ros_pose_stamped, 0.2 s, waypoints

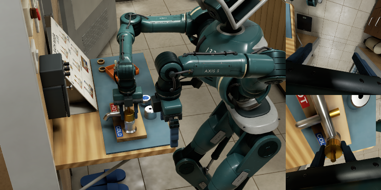R 425 15 100, 0 0 -100, -100 9 0, 42. L 371 467 395, 0 0 -100, 0 100 0, 110. Base. Camera 601 1456 1263, -13 -80 -59, -98 19 -4
right_pose: {position: {x: 0.4251, y: 0.0150, z: 0.0995}, orientation: {x: 0.674, y: -0.739, z: 0.001, w: 0.001}}
right_gripper: {position: 0.0418}
left_pose: {position: {x: 0.3715, y: 0.4665, z: 0.3954}, orientation: {x: 0.000, y: 1.000, z: 0.000, w: 0.000}}
left_gripper: {position: 0.1100}
base: {forward: 0.0000, left: 0.0000, turn_left: 0.000}

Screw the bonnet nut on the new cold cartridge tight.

right_pose: {position: {x: 0.4251, y: 0.0150, z: 0.0995}, orientation: {x: 0.471, y: -0.882, z: 0.000, w: 0.001}}
right_gripper: {position: 0.0354}
left_pose: {position: {x: 0.3714, y: 0.4665, z: 0.3953}, orientation: {x: 0.000, y: 1.000, z: 0.000, w: 0.000}}
base: {forward: -0.0002, left: -0.0001, turn_left: 0.000}
